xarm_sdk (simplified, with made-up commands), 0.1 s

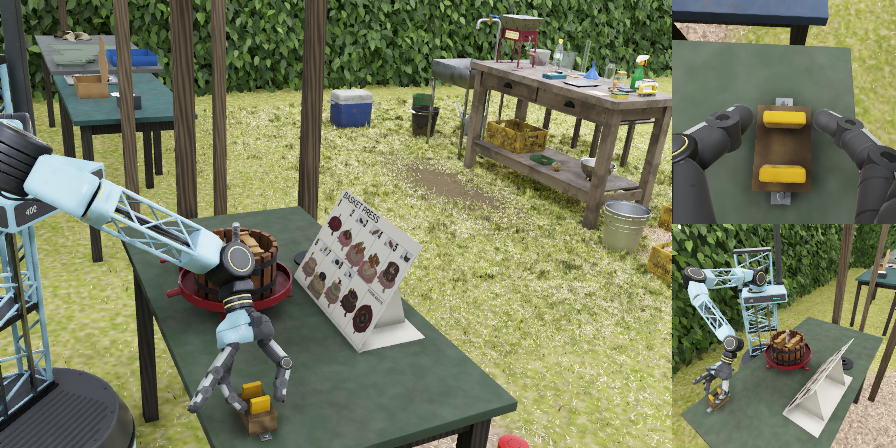R 887 -260 71, 48 -47 -74, -71 -70 -1, 56, tips 0 -41 176, 30 125 156, 0 38 178, -30 125 156. Base. Camera 1347 -1261 909, -28 88 -38, 94 33 6
arm.set_servo_cartesian([886.9, -260.2, 71.4, -178.9, -42.3, -46.0])
arm.set_gripper_position(313)
arm.move_thumb(0.0, -41.0, 175.7)
arm.move_index(30.3, 125.2, 156.4)
arm.move_middle(0.0, 38.3, 178.2)
arm.move_ring(-30.3, 125.1, 156.4)
base.move(0.0, 0.0, 0.0)

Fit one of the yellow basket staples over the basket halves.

arm.set_servo_cartesian([887.0, -260.3, 67.2, -178.9, -42.3, -46.0])
arm.set_gripper_position(315)
arm.move_thumb(0.0, -41.4, 175.9)
arm.move_index(30.3, 125.1, 156.5)
arm.move_middle(0.0, 38.1, 178.1)
arm.move_ring(-30.3, 125.0, 156.5)
base.move(-0.1, 0.0, 0.0)
